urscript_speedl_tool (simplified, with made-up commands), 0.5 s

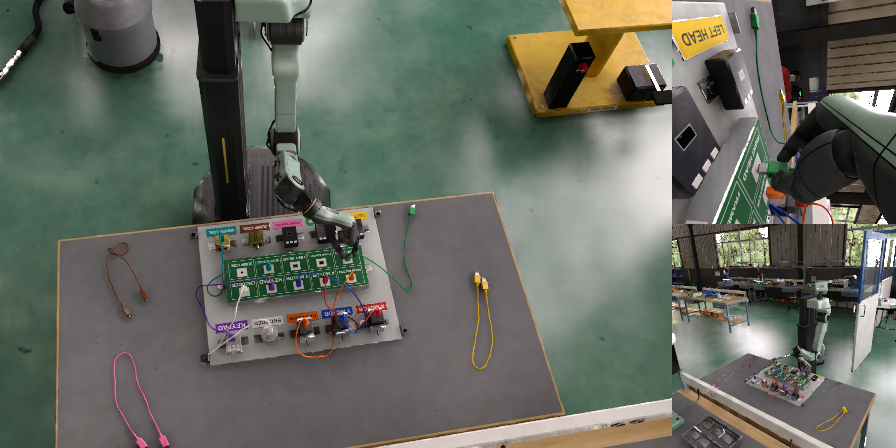R 182 1879 937, 26 67 -70, 97 -19 18, 1, tips 17 45 149, 21 76 150, 9 54 76, -14 51 68. Base. Camera 2754, 7 87 48, 100 -8 0

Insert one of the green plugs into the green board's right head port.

speedl(in_tool([0.007, 0.000, 0.001, 0.00, 0.00, 0.00]), a=5)
rq_move(255)
set_thumb([0.000, 0.000, 0.000])
set_index([0.000, 0.000, 0.000])
set_middle([0.000, 0.000, 0.000])
set_ring([0.000, 0.000, 0.000])
set_base([0.000, 0.000, 0.000])
